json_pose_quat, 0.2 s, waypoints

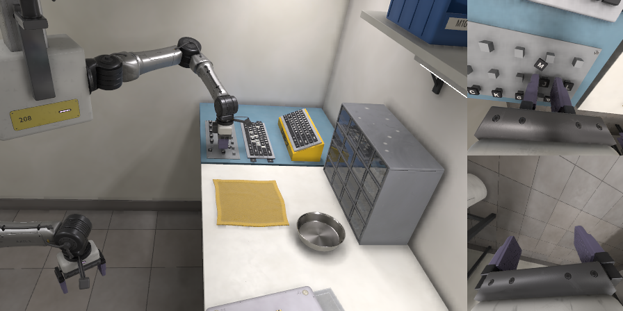R 561 -84 695, 0 0 -100, 0 -100 0, 94. L 295 591 780, 0 0 -100, 84 -54 0, 24. Camera 1301 -225 1591, -63 55 -55, 61 79 9
{"right": {"position": [0.561, -0.084, 0.695], "rotation": [0.000, 1.000, 0.000, 0.000], "gripper": 0.094}, "left": {"position": [0.295, 0.591, 0.780], "rotation": [0.001, -0.877, -0.480, -0.002], "gripper": 0.024}}

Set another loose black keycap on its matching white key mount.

{"right": {"position": [0.561, -0.083, 0.695]}, "left": {"position": [0.295, 0.592, 0.777], "rotation": [0.000, -0.877, -0.480, 0.000]}}
